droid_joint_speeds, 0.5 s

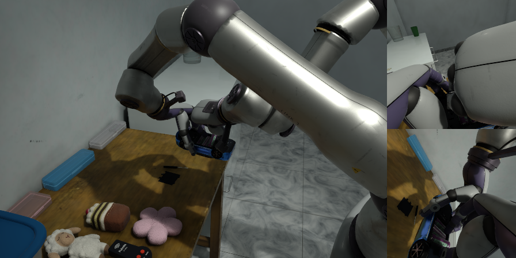R joints -55 66 98 -92 62 98, 494 184 197, 32 -49 -81, 93 33 17, 7, tips 16 29 137, 24 70 138, 6 36 98, -11 30 88. L joints 10 49 73 31 61 -70, 530 204 167, -35 -30 -89, -60 80 -3, 66, tips 16 -3 137, 26 -85 138, 6 -87 137, -15 -84 134. Camera -81 667 612, 71 -52 -47, -59 -81 0

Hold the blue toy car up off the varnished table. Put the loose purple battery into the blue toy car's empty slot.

[0.10, -0.20, 0.24, -0.30, -0.19, 0.05, 0.94, -0.002, 0.008, -0.001, 0.000, 0.000, 0.000, 0.000, 0.001, 0.002, 0.000, 0.000, 0.000, 0.00, 0.00, 0.00, 0.00, 0.00, 0.00, 0.51, 0.000, 0.000, 0.000, 0.000, 0.000, 0.000, 0.000, 0.000, 0.000, 0.000, 0.000, 0.000]
